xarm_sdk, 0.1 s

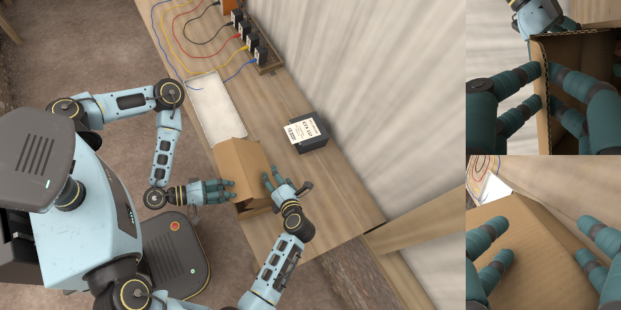R 554 -58 114, 20 82 -53, 46 -56 -69, 61, tips 18 -39 131, 19 38 131, -19 41 131, -19 -39 132. L 393 -50 181, 95 -29 -13, -11 8 -99, 0, tips 19 5 130, 19 -8 129, -19 -7 129, -19 6 129. Base. Camera 283 -329 1101, 16 38 -91, 90 -43 -1
right.set_servo_cartesian([554.4, -58.2, 113.5, -127.5, -29.3, 6.6])
right.set_gripper_position(466)
right.move_thumb(18.5, -39.0, 131.2)
right.move_index(18.6, 38.5, 131.2)
right.move_middle(-18.6, 41.0, 131.0)
right.move_ring(-18.6, -38.7, 131.5)
left.set_servo_cartesian([393.0, -50.5, 181.1, -97.4, 2.3, -107.1])
left.set_gripper_position(0)
left.move_thumb(18.5, 5.1, 129.5)
left.move_index(18.6, -8.0, 129.1)
left.move_middle(-18.6, -6.9, 129.1)
left.move_ring(-18.6, 6.2, 128.8)
base.move(0.0, 0.0, 0.0)

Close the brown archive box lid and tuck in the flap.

right.set_servo_cartesian([554.2, -58.2, 112.2, -127.3, -28.9, 6.4])
right.set_gripper_position(469)
right.move_thumb(18.5, -39.1, 131.2)
right.move_index(18.6, 38.2, 131.2)
right.move_middle(-18.6, 38.0, 131.0)
right.move_ring(-18.6, -39.0, 130.9)
left.set_servo_cartesian([399.8, -51.2, 169.9, -98.0, 3.7, -107.8])
left.move_thumb(18.6, -11.1, 120.5)
left.move_index(18.6, 17.1, 113.9)
left.move_middle(-18.6, 18.3, 113.7)
left.move_ring(-18.6, -16.4, 114.6)
base.move(0.2, -0.1, 0.0)
